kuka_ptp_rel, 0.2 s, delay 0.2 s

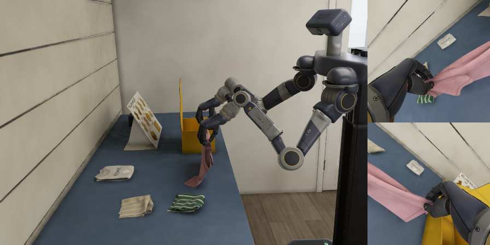R joints 27 58 -56 95 22 -86 39, 600 -125 212, 18 0 -98, 98 1 18, 0, tips 16 41 123, 21 57 125, 4 56 124, -13 53 122, -28 55 109. L joints 17 48 -35 96 11 -90 24, 598 143 212, 17 0 -98, -98 0 -17, 2, tips 16 -39 123, 21 -57 125, 4 -56 125, -13 -50 122, -28 -52 109. Torso joints 577. Base. Camera 645 1570 728, 3 -96 -29, -100 -2 -4

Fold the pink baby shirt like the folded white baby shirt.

R: PTP_REL {A1 -0.23, A2 1.68, A3 -0.06, A4 2.86, A5 0.40, A6 -2.90, A7 1.74}
L: PTP_REL {A1 0.50, A2 1.08, A3 0.66, A4 2.83, A5 0.70, A6 -3.34, A7 -0.32}
L: GRIP(0.0)
